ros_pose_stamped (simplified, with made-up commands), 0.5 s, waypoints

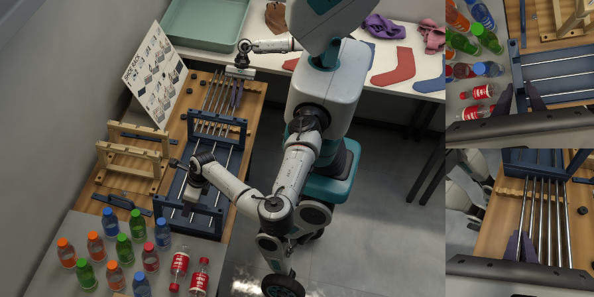R 422 -244 747, -8 51 -85, 99 16 0, 12. L 354 421 870, 20 3 -98, 15 -99 0, 37. Base. Camera -28 1222 2174, 21 -63 -75, -93 -37 4
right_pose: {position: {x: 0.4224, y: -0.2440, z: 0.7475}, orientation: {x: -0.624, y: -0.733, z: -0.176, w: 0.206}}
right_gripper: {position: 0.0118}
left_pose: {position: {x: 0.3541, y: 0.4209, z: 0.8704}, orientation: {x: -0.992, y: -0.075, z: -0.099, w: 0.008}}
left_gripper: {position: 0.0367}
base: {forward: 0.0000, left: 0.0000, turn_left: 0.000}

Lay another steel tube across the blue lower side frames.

right_pose: {position: {x: 0.4059, y: -0.2482, z: 0.8740}, orientation: {x: -0.624, y: -0.733, z: -0.176, w: 0.206}}
right_gripper: {position: 0.0000}
left_pose: {position: {x: 0.3499, y: 0.4483, z: 0.9655}, orientation: {x: -0.992, y: -0.074, z: -0.099, w: 0.008}}
